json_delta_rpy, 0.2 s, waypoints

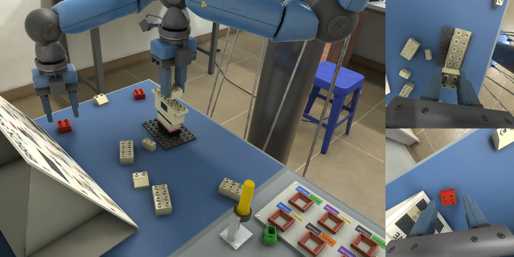R 522 -250 52, -1 0 -100, -95 31 1, 52. L 327 -53 146, 0 1 -100, -100 9 0, 31. Base. Camera 785 457 539, -58 -55 -59, -72 69 7

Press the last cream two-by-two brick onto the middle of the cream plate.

{"right": {"position": {"x": 2.3, "y": -2.3, "z": -5.3}, "rotation": {"roll": -0.2, "pitch": -0.3, "yaw": -0.2}}, "left": {"position": {"x": -9.3, "y": -20.0, "z": -8.3}, "rotation": {"roll": 0.0, "pitch": 0.0, "yaw": -3.0}, "grip": 0.00}, "base": {"forward": 0.3, "left": -0.1, "turn_left": 0.0}}
